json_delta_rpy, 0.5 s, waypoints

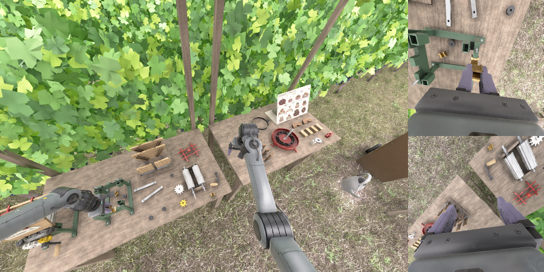R 628 -132 371, 0 0 -100, 0 100 0, 94. L 272 564 195, 0 0 -100, -87 -49 0, 20. Base. Head 8 54. Camera 232 10 1059, 58 8 -81, 14 -99 0

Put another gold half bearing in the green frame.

{"left": {"position": {"x": -26.2, "y": 50.3, "z": -37.5}, "rotation": {"roll": 0.0, "pitch": 0.1, "yaw": 2.0}, "grip": 0.00}, "base": {"forward": -0.1, "left": -0.2, "turn_left": 0.0}}
